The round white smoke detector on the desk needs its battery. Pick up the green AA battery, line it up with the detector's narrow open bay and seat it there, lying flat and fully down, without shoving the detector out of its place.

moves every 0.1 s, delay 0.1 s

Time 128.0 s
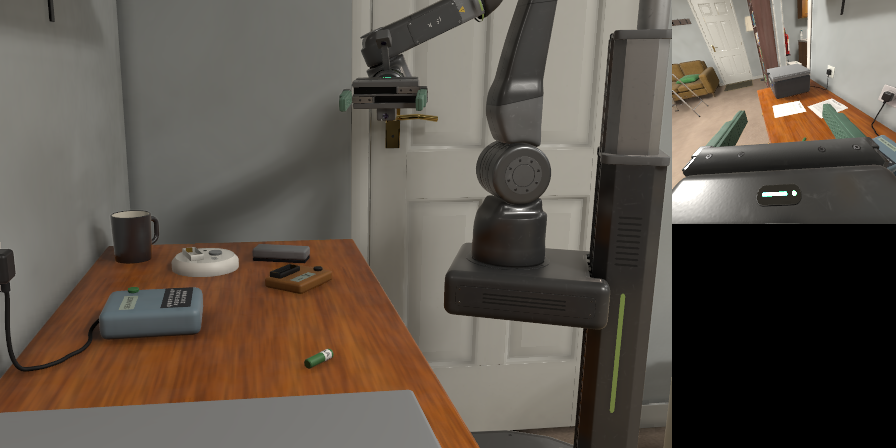C512 R518511522485515402401501515110e595438587

hold
R499501499501499501500
R499502498502498502500
R496506494505496506500
R493512489510493510500
R491519484515490515500
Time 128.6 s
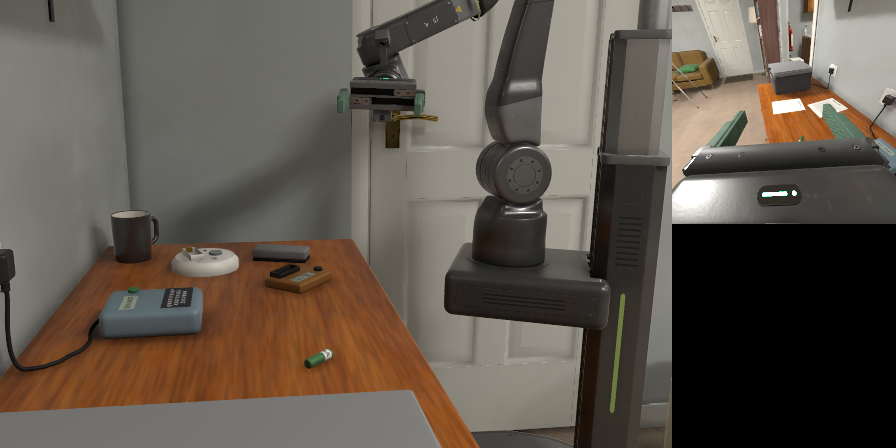C512 R517513520489520403401494510110e593438587

R489524481519488519500
R489528480520486522500
R489530481519485523500
R489530482518484523500
R490529481518483523500
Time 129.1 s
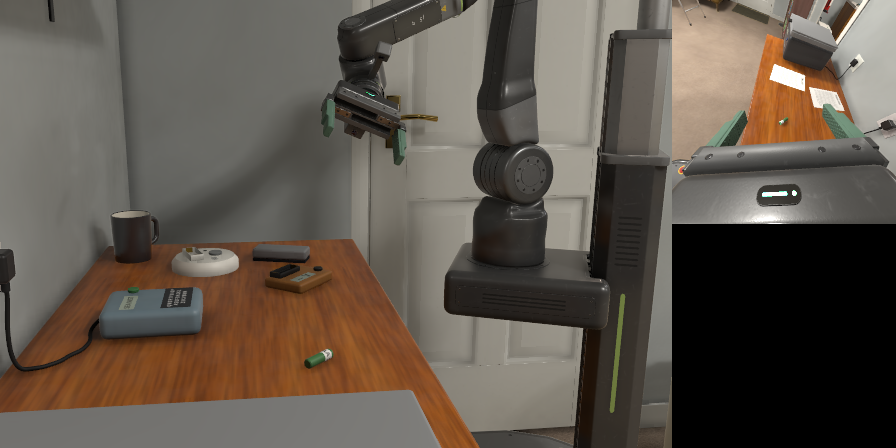C512 R510527509499550413412458477110e581438584

R490530481517482524500
R490530482516482524460
R491530482515481524460
R491530481515480524460
R492530481514479523500
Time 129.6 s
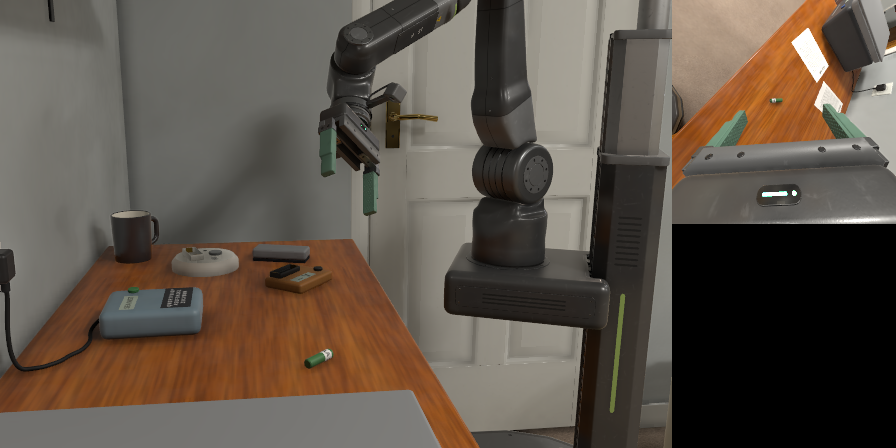C512 R505544498498573432453440436104e570440573

R492530481513478523460
R492531482513477523465
R492531482513477522500
R493530481512476522500
R493530481511475522500
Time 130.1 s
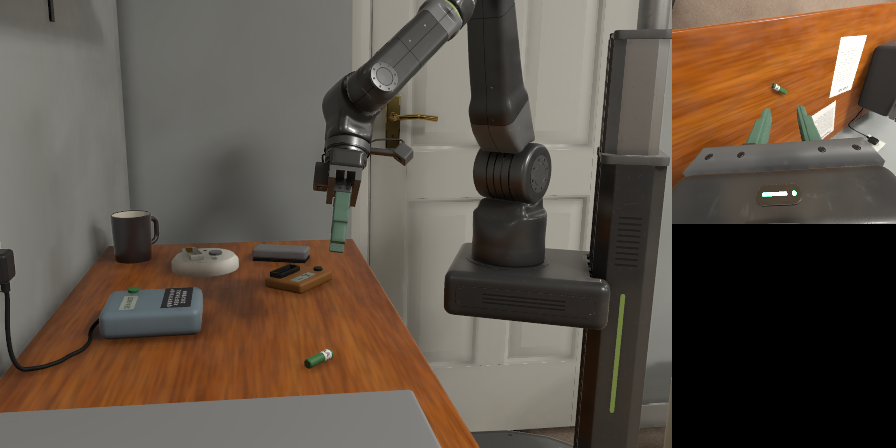C512 R500562487489586450512451414037e561445558

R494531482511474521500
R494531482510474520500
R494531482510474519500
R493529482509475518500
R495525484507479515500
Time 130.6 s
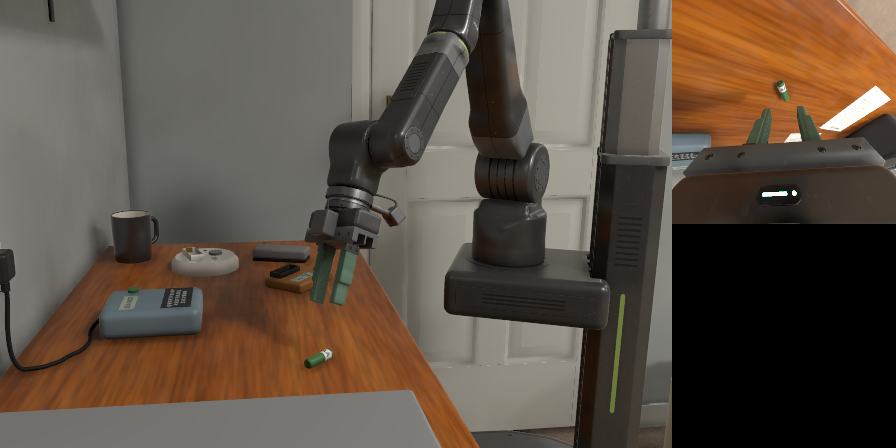C512 R497579476478589459567484428037e555454539

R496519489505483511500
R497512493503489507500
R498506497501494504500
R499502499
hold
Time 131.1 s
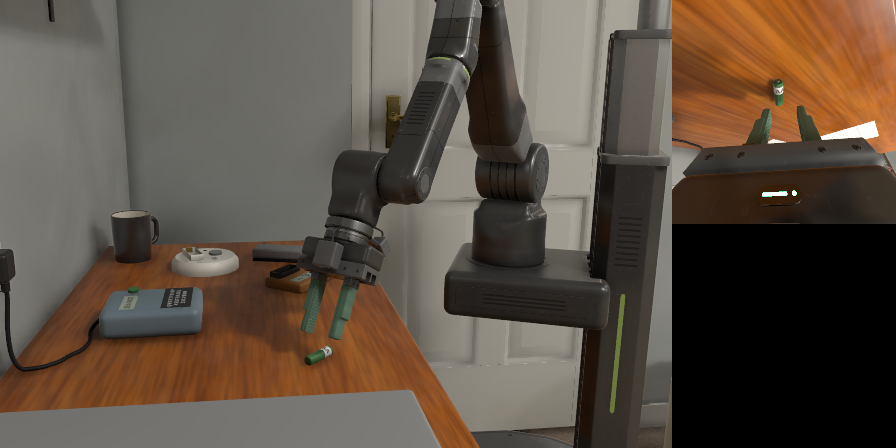C512 R495587471474588460584500446037e552460530

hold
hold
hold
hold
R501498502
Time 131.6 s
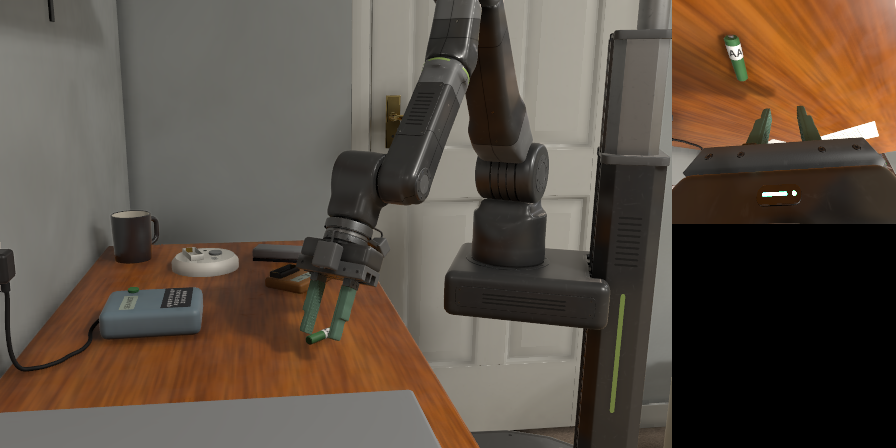C512 R495587471474588460584500445037e551461530

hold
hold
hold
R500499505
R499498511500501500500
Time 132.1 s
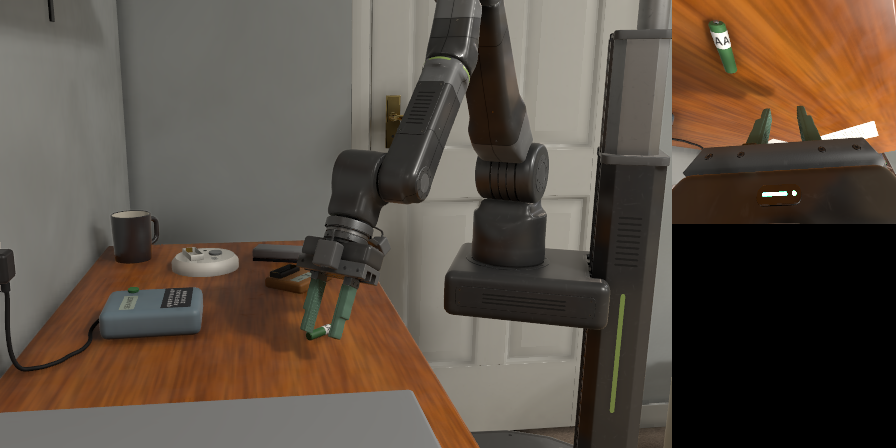C512 R495587471474588460584500445037e552460530

R498496522500503500500
R497496532501504500500
R497499537501505500500
R497504537501505499500
R498511530502504498500
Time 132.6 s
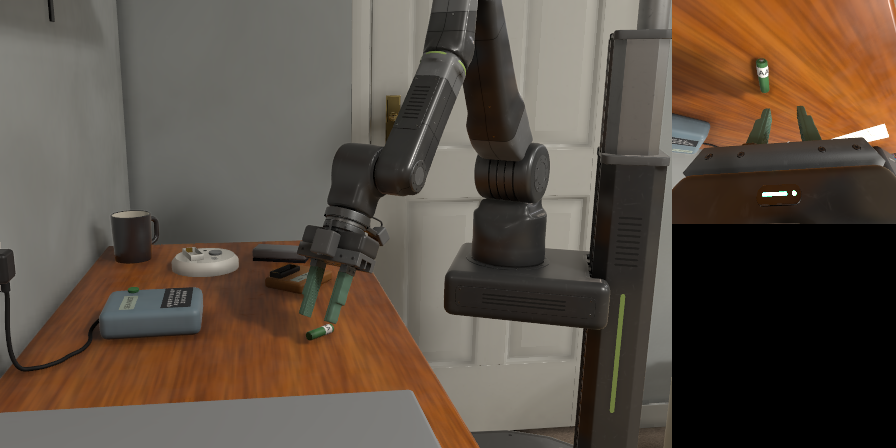C512 R493586486472588462580500440037e551457536

R498517521503503498500
R499518511503501499500
R500515505502500499500
R500509502
R500504501
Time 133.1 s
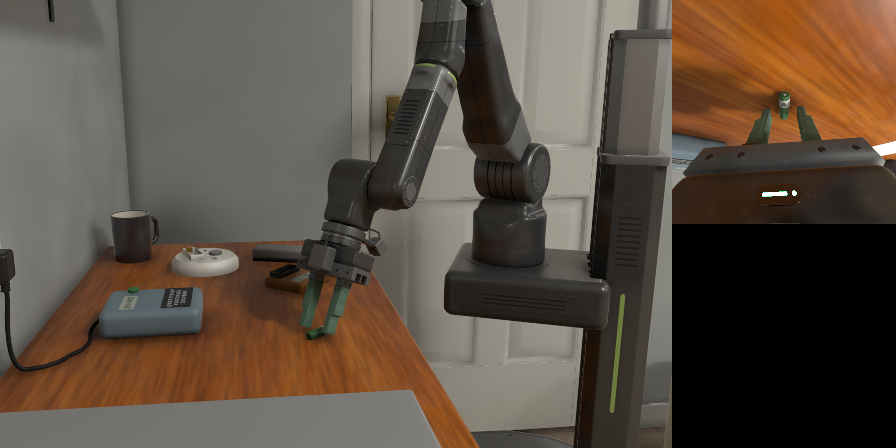C512 R493594494473590467578500437037e547459535

hold
hold
hold
R500499500500500500464
hold
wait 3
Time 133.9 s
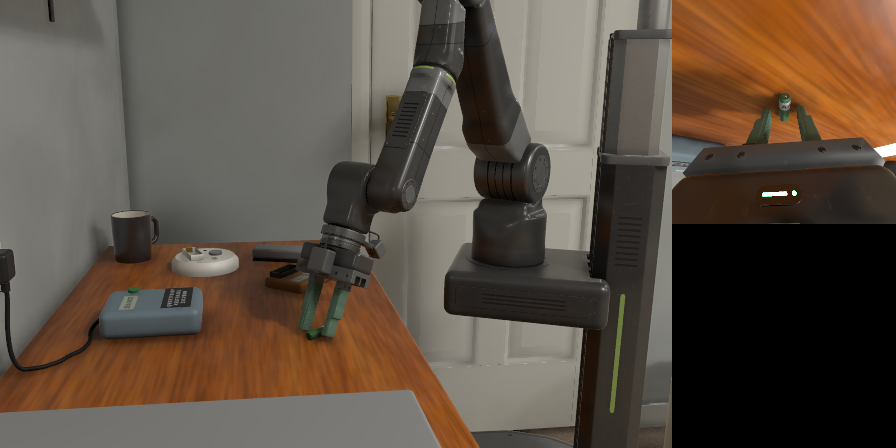C512 R492595494473591467578500437037e546460534

hold
hold
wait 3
R500496501
R499491503499500501500
R495482509499499503500
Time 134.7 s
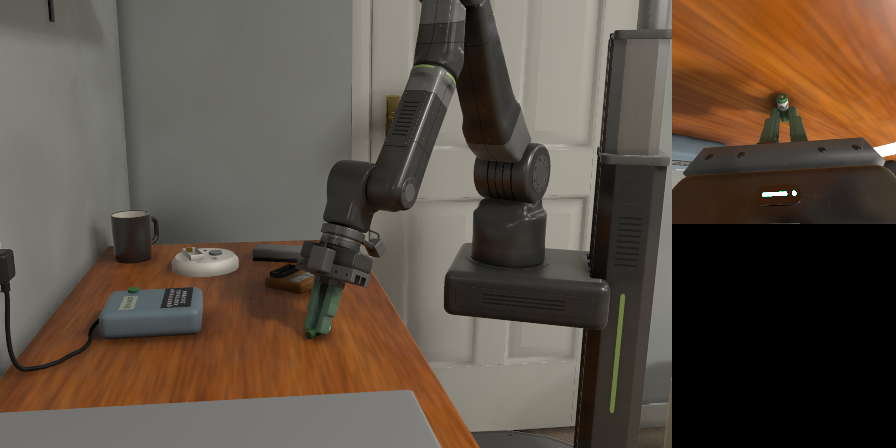C512 R492594494473590467578500437013e546460535

R489474517500498504500
R480472529503495505500
R473475539505492506500
R469480544508490505500
R467483545510489504500
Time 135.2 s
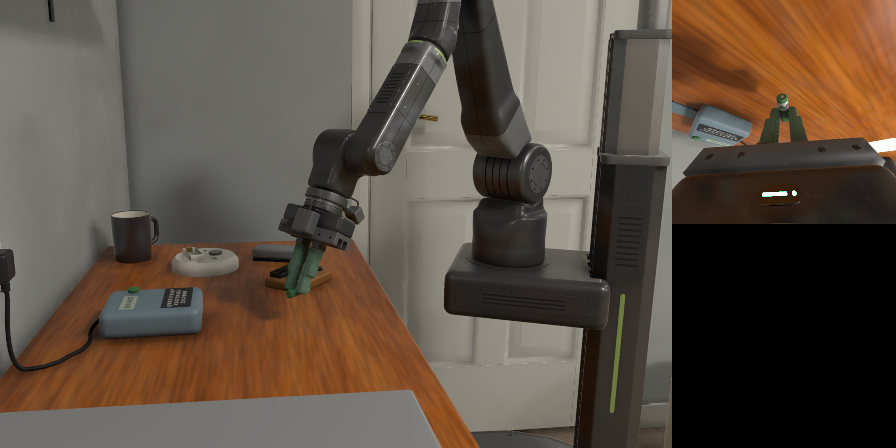C512 R484582506469589467582508444013e548453547

R466486546510488502500
R467489547510488500500
R467492547509487499500
R467494547508486497500
R467494548506485495500
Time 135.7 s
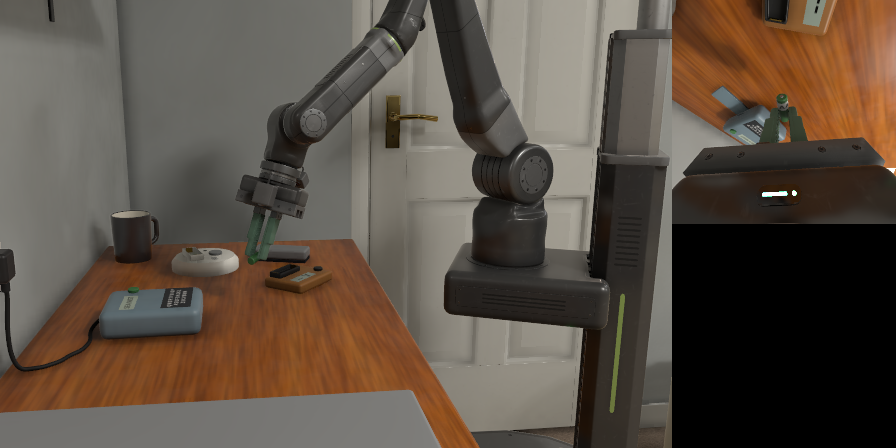C512 R464575533474594477593518469013e541451560

R467495548504484494500
R467496548502483494500
R468497548501482493500
R468498548498480493500
R468500548495478493500
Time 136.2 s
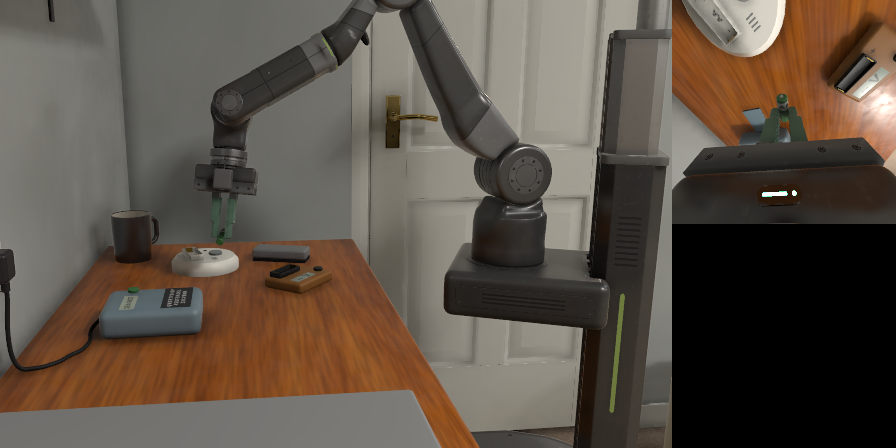C512 R445573559494597476600507502013e525459571

R469502546493477494500
R472503543491478495500
R478504535492481496500
R484505526493485497500
R491504515495490499500
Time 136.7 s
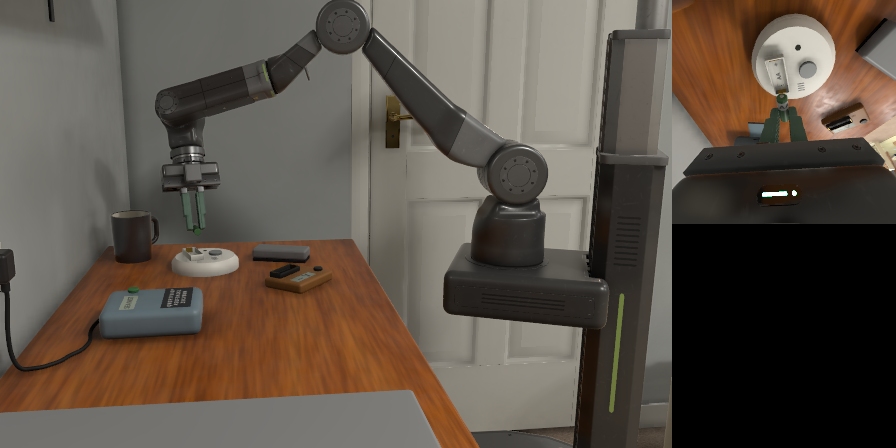C512 R429575582516592465592499540013e504477586

R497502508498495499500
R500500502
R500500500500500500500
hold
hold
hold
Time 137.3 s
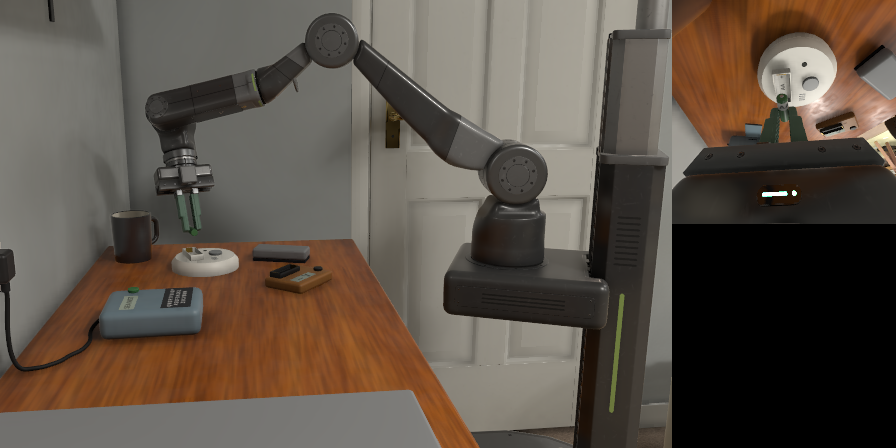C512 R427576585520591463589499546013e499484589

hold
hold
R502499499
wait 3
R501501500499500500500
R502504500497500500500
R502508500496500499500
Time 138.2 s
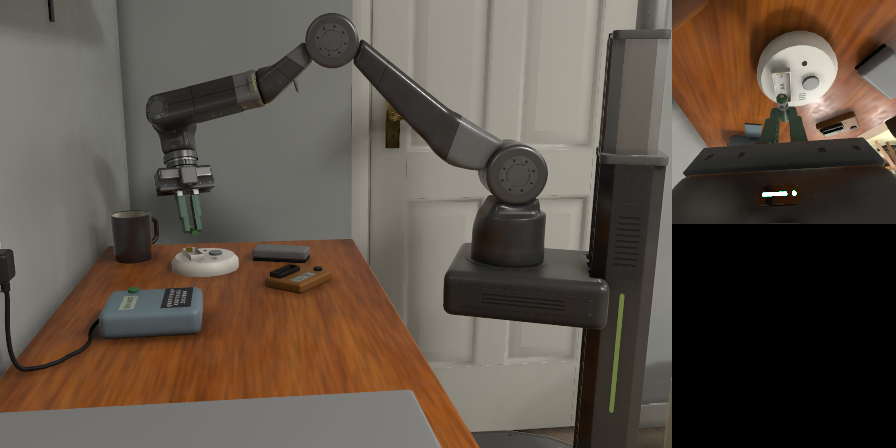C512 R428577584520590462589500546013e499484589

R502511500496499498500
R502512499
R502512499498500500500
R502510500
R502509501
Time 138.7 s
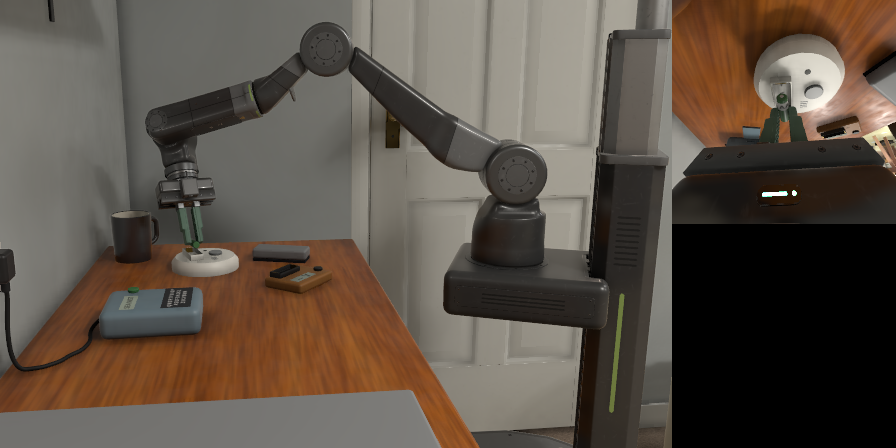C512 R428583584522588457588501547013e496487590

R501507500
R502506499
R502507499
R502509499
R503510499
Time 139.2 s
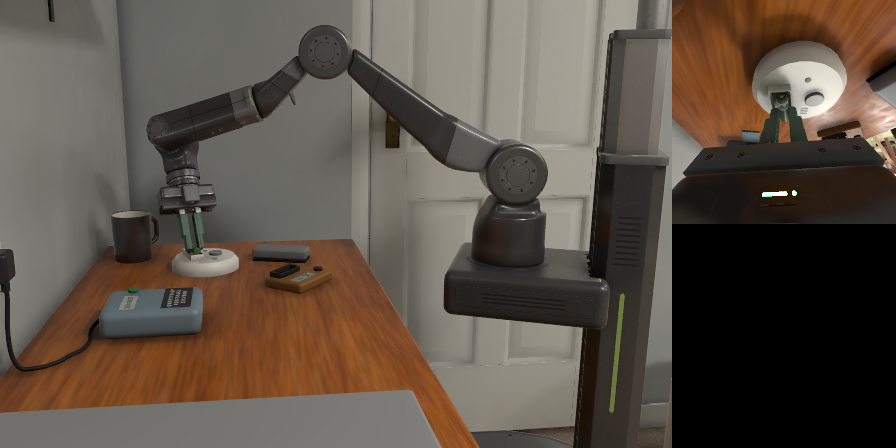C512 R428586584521588457588501547013e495489590

R503512498
hold
hold
R502505499
R501499500500500499510
R501498501500500499506
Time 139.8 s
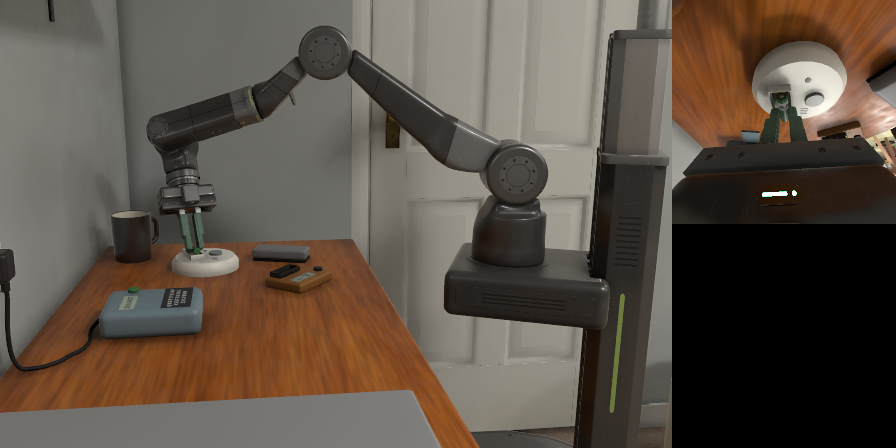C512 R428586584522588457588501547013e495489590

hold
hold
R501498500
hold
R501498500
